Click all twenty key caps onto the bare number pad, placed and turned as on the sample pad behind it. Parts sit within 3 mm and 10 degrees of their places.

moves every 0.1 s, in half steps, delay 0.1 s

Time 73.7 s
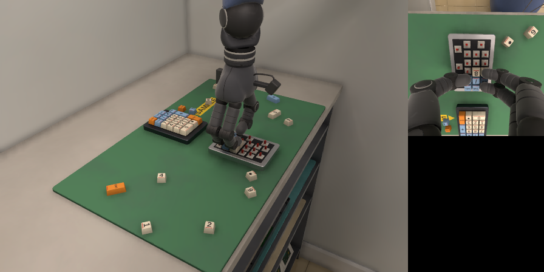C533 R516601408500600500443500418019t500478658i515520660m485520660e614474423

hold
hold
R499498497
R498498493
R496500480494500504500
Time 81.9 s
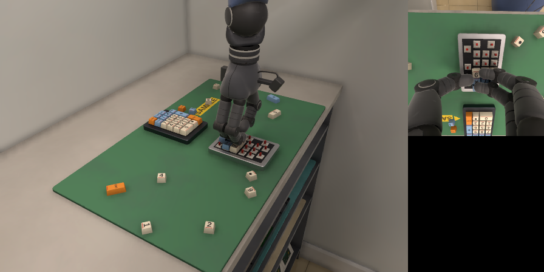C533 R518602412500600500443500418005t500484659i515514661m485507658e618475423

Rt500498499i500503500m500502500
Rt500496499i500504500m500504500
Rt500496500i500505500m500509501
Ri500502499m500509501
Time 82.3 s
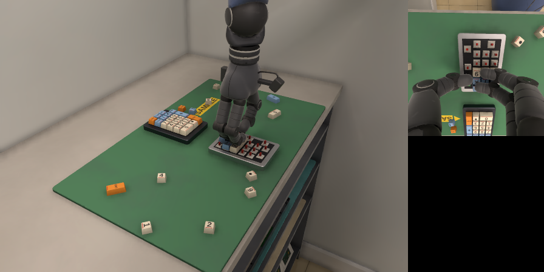C533 R518602412500600500443500418012t500481659i515518661m485511658e618475423

Rt500499500m500507501
hold
hold
R499496496t500498500i500502500m500503501
R499490496
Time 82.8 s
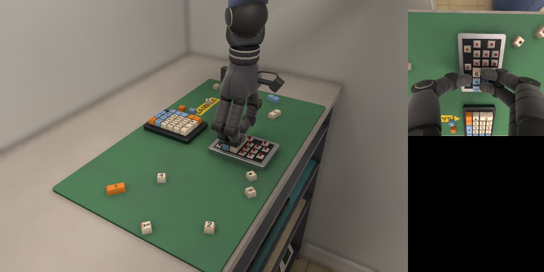C533 R518602412500600500443500418016t500480658i515519660m485518659e618475423

R499484497
R499486497m500501500
R501494498501502498500
hold
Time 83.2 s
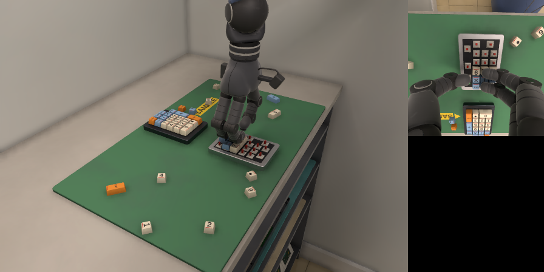C533 R518600412499600500443500418020t500478658i515520660m485520660e618474423

R499498497500500500500
R498498493
R497498478494500504500
R494500466489500509500
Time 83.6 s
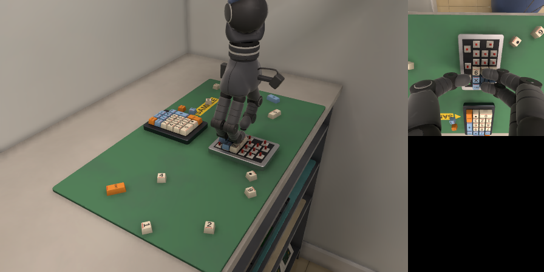C533 R518601412500600500443500418020t500478658i515520660m485520660e618474423

R496506473e516516503
R497512489e501510503
R497514497e501510503
R499514497
